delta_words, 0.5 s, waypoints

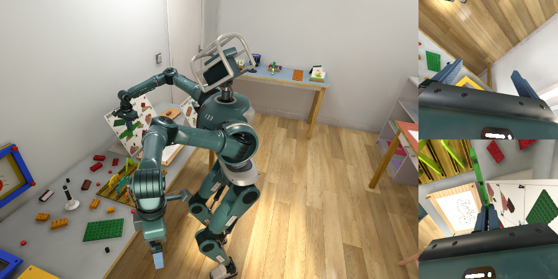R -462 749 1246, -1 100 -1, -94 -1 34, 4. L -120 569 374, 0 100 0, 26 0 -97, 110. Base. Camera 932, 2 55 84, 100 -3 0

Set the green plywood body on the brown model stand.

R right 45 up 34 away 188 cw 2 close 4 L right 0 B500500500
